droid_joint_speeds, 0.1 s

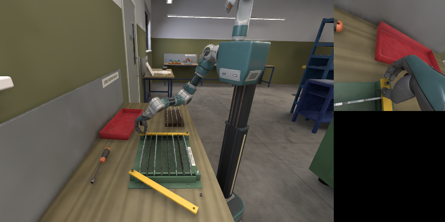R joints 17 21 -26 92 -11 -94 80, 534 -235 60, 0 -1 -100, 52 -85 1, 21, tips 15 28 125, 24 65 125, 6 65 126, -10 40 66, -21 39 59. Torso joints 879. Base. Camera 843 574 553, -48 -79 -38, -86 51 2

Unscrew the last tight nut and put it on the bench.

[0.06, -0.15, 0.06, -0.15, -0.14, -0.19, 0.23, 0.89, 0.000, 0.029, 0.000, 0.000, -0.025, 0.000, 0.000, -0.030, 0.000, 0.000, 0.000, 0.000, 0.000, 0.000, 0.000, 0.000, 0.000, 0.000, 0.00]
